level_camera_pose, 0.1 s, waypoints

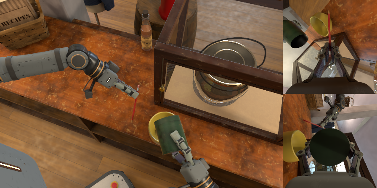R 58 693 191, -54 -18 83, 19 -98 -9, 82. L -67 705 361, 67 72 -19, -36 54 76, 6. Camera 878, -5 89 45, 100 5 0
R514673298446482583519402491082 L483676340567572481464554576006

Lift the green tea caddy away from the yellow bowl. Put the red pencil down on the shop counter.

R517665304442480579493405470073 L479679343557580482483533593006
